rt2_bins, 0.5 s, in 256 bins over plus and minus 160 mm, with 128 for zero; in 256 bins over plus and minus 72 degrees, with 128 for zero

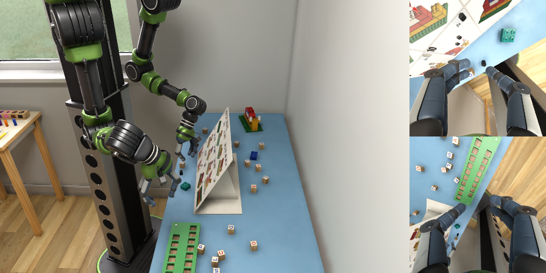R 355 -322 1037, 1 0 -100, -64 -77 -1, 43, tips 0 -31 145, 12 30 147, -12 30 147. L 197 125 850, 0 2 -100, -35 -94 -2, 28, tips 0 23 146, 12 -22 147, -12 -22 147. Base. Camera 796 -922 1693, -37 76 -53, 91 42 -3

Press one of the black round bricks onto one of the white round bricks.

0 128 128 128 128 128 128 165 128 128 128 128 128 128 128 128 128 110 125 99 127 128 122 198 128 128 128 128 128 128 128 128 128 128 128 128
